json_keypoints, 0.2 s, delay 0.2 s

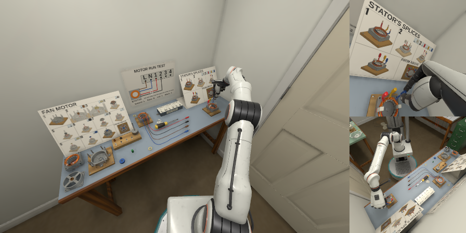R 870 -209 124, 6 -1 -100, 100 -1 6, 0, tips 22 49 176, 23 77 179, 9 65 89, -15 61 79, -31 59 72. Base. Head -1 42. Camera 26 153 665, 74 -2 -67, -2 -100 0
{"arm": {"points": [862.8, -208.2, 243.7, 859.7, -209.0, 123.3, 879.7, -209.2, 124.5], "thumb": [22.2, 49.2, 176.4], "index": [23.1, 76.7, 178.6], "middle": [9.0, 64.5, 89.1], "ring": [-14.7, 61.0, 79.3], "little": [-31.3, 59.3, 72.4]}, "base": [0.0, 0.0, 0.000], "head": [-0.024, 0.735]}

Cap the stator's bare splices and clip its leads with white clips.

{"arm": {"points": [862.8, -208.3, 239.1, 859.7, -209.1, 118.7, 879.7, -209.3, 119.9], "thumb": [24.2, 63.1, 172.4], "index": [25.1, 63.8, 174.1], "middle": [8.9, 63.6, 89.5], "ring": [-15.1, 61.5, 78.8], "little": [-30.6, 59.3, 72.5]}}
